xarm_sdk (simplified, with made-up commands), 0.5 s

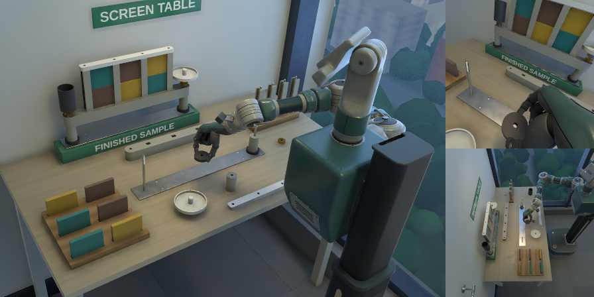R 530 73 127, -5 37 -93, 99 15 1, 27, tips 15 15 124, 15 71 125, 6 43 64, -10 41 57, -22 41 52. Base. Camera -534 797 1073, 65 -49 -58, -56 -83 7
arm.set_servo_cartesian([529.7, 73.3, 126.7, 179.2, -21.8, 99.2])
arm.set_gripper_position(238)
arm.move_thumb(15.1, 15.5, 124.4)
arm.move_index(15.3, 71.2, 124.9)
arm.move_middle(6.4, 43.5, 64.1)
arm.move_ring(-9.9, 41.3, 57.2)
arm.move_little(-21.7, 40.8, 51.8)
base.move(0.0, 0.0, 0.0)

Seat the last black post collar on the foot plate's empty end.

arm.set_servo_cartesian([562.6, 184.2, 166.1, 179.0, -21.9, 94.5])
arm.set_gripper_position(110)
arm.move_thumb(16.1, 31.2, 121.4)
arm.move_index(17.0, 56.7, 121.3)
arm.move_middle(6.4, 44.5, 63.1)
arm.move_ring(-9.9, 42.3, 56.2)
arm.move_little(-21.4, 40.9, 51.4)
base.move(-0.1, 0.0, 0.0)
